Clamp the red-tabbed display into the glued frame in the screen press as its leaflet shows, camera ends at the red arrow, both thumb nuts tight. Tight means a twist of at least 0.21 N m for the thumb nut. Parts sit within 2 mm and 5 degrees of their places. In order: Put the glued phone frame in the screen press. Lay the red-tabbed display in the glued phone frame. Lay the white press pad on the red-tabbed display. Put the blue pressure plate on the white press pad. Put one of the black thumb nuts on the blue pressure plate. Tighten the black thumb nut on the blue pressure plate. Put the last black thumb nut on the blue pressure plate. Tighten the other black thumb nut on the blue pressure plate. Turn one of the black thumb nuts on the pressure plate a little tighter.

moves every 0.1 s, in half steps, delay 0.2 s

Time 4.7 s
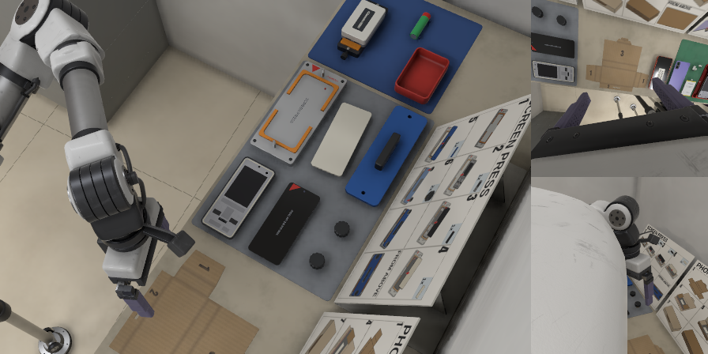C565 R444750327511598486484488402110e404716416

hold
B503503500
B512510500
B523519500
B532527500
B539533500
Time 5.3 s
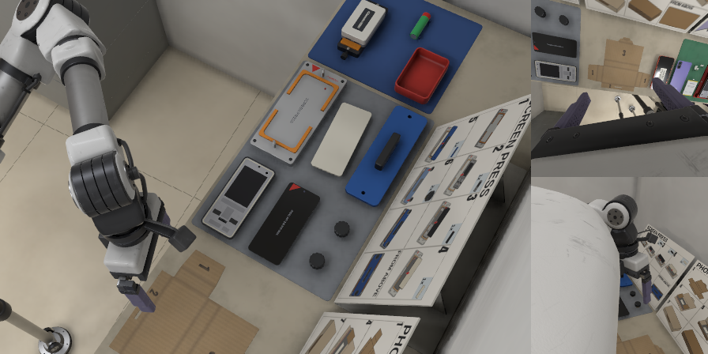C565 R445750330512598486484488402110e405716419

B542535500
B541534500
B537530500
B529524500
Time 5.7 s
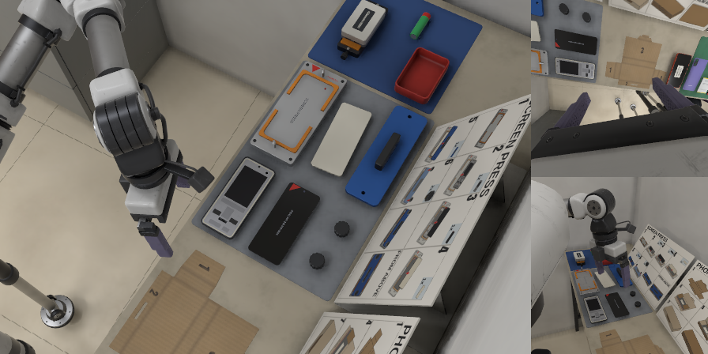C565 R451751355511598486484488402110e411716444

B518516500
B507507500
hold
hold
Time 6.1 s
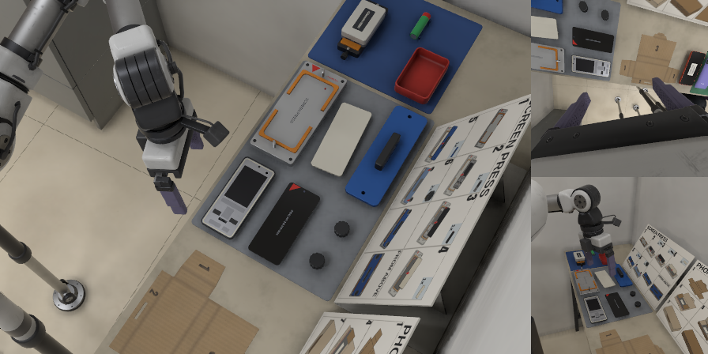C565 R454751367511598486484487402110e414716456

hold
hold
hold
hold
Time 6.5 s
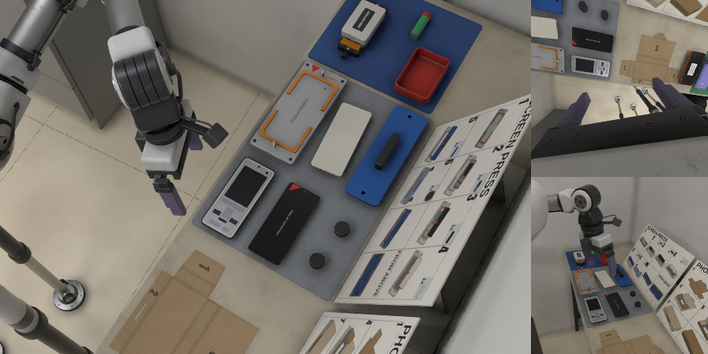C565 R454751366511598486484488402110e414716455

hold
R502504500502498500500
R505516503506492501500e507500495
R511532505510482502500e514502493
R515548507514472501500e522502486
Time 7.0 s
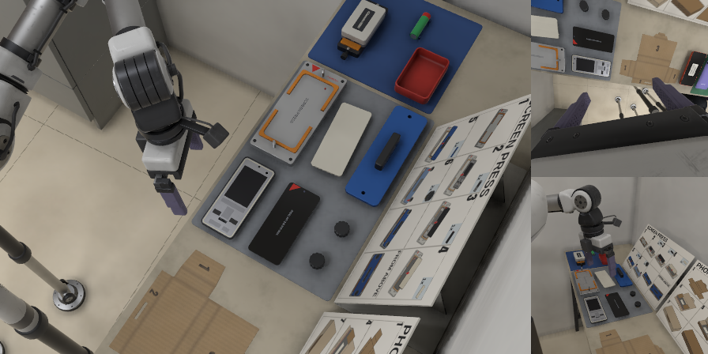C565 R454751366511599487486489402110e414716455

R518560512520466501500e527498480
R519572517525460500500e532498475
R522580521528454494500e538498470
R520582527531450489500e541498466
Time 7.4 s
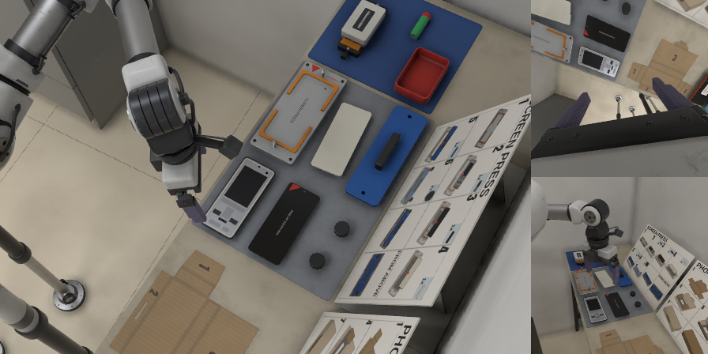C565 R458762368512599502507501400110e419716452

R520582531533448481500e541498462
R519578535532450475500e540498460
R516572537532454468500e540500460
R514564536529458464500e536494459
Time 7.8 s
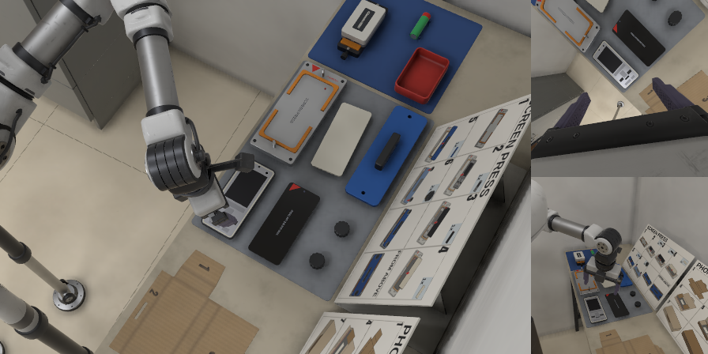C565 R462780374516594529544519413110e427716445

R514554536525462461500
R513544534522468460500
R511534531517476463500e524498467
R510526527512482466500e519494471
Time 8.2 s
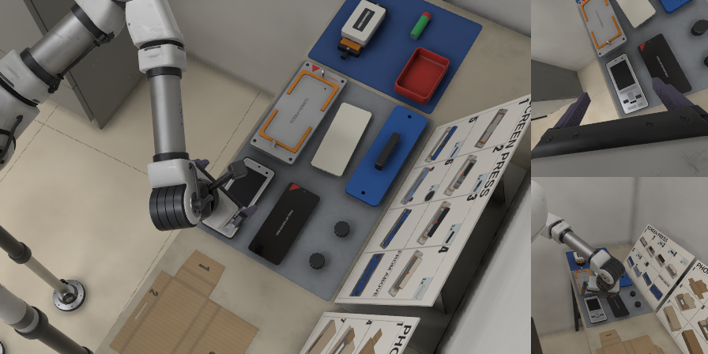C565 R465793382527580553574518435110e435716436

R508518520509486469500e516496477
R505514513505490477500e513500480
R504508509504494484500e509502488
Re503500495
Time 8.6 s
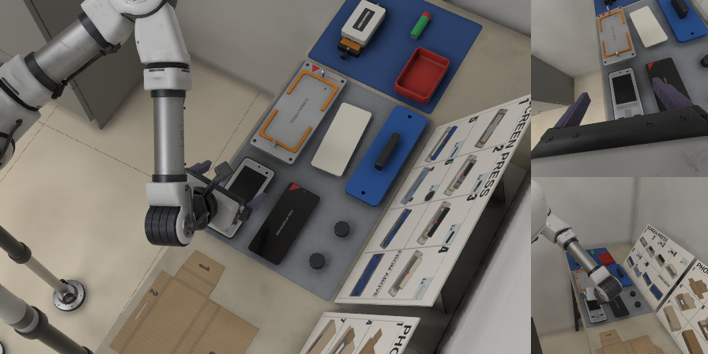C565 R468799387538567564585502447110e440715429

hold
R500500500
hold
hold
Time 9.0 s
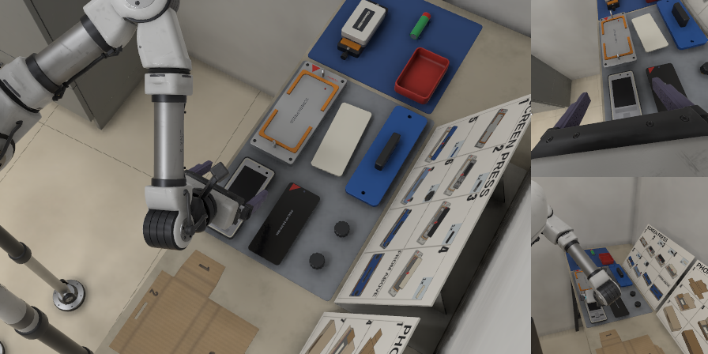C565 R468799388540565565585500448110e440715428

R500506500500500500482
R500512502
R500524502
R502534502498502500500
R502544502
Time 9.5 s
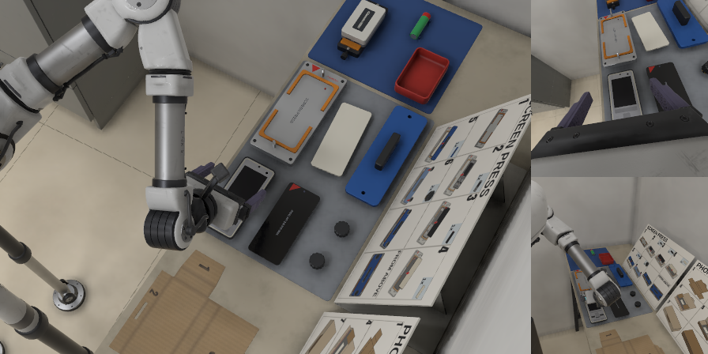C565 R468801388540565565585500448095e441716428

R500548502
R500546500
R500538500
R500526500
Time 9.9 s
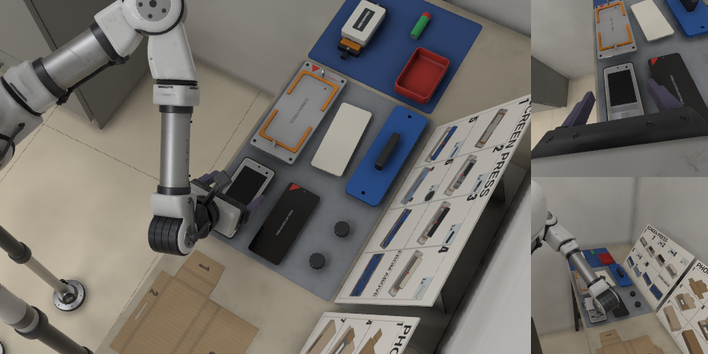C565 R468811388540566564585500447092e443722428

R500516500
R500508500
hold
hold
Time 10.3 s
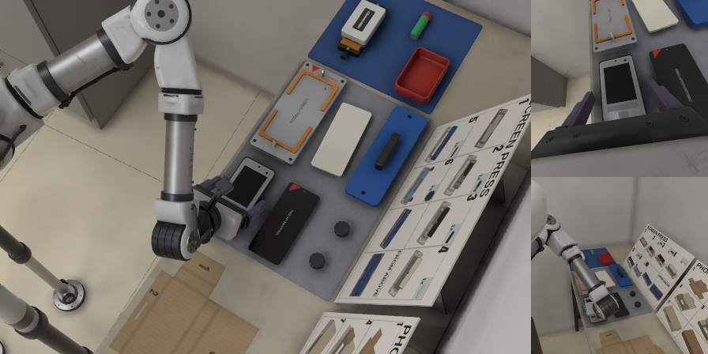C565 R468816388540566564585500447092e445727427

R500500500500502500474
hold
R500500500500500500500
hold
hold
